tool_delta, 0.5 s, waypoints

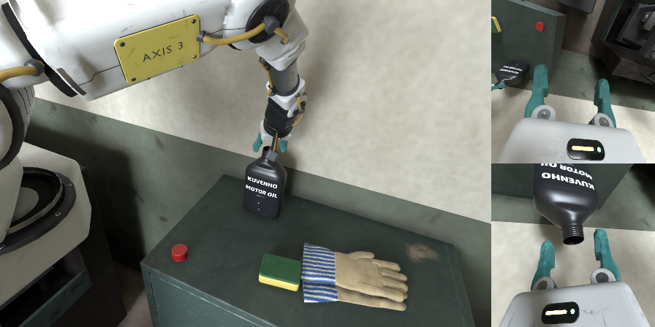R 89 358 670, -5 87 50, -99 0 -11, 60. L -291 172 541, 0 100 0, -91 0 41, 72. Camera 592, 3 53 85, 100 -6 0

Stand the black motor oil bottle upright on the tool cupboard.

R503501520500500500500 L500500500500500500500
